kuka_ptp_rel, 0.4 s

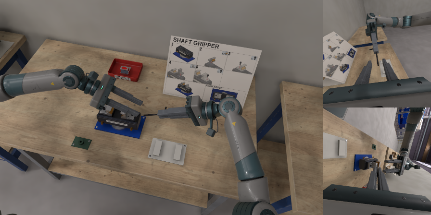R joints 79 25 -66 72 -47 77 23, 653 23 213, -31 85 -42, -15 39 91, 5. L joints 84 58 -77 113 -65 39 -28, 621 115 224, 28 -85 -44, -95 -31 0, 41. Torso joints 649. Base. Camera 249 -193 941, 49 27 -83, 51 -86 3

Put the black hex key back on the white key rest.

R: GRIP(0.0)
L: PTP_REL {A1 0.33, A2 -5.17, A3 -3.84, A4 -0.33, A5 -8.82, A6 -4.61, A7 7.41}
